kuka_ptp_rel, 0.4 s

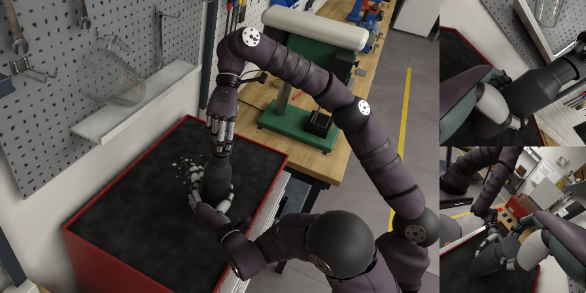R joints 9 47 64 47 -15 101 -68, 607 -70 260, -5 13 -99, -34 93 14, 46, tips 15 11 140, 24 72 140, 6 74 140, -10 37 58, -23 35 52. L joints -18 37 1 131 -14 -67 75, 607 -59 105, 34 -94 -1, -94 -34 -1, 71, tips 16 1 140, 21 -85 141, 4 -85 141, -13 -86 136, -28 -83 120. Torso joints 529. Camera 369 573 826, 28 -71 -65, -89 -45 12

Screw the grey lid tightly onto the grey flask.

R: PTP_REL {A1 -0.30, A2 -0.60, A3 -0.44, A4 1.89, A5 -0.16, A6 -1.45, A7 0.44}
R: GRIP(31.4)
L: GRIP(55.9)
L: SET_thumb({thumb_x -1.1, thumb_y 0.0, thumb_z 0.8})
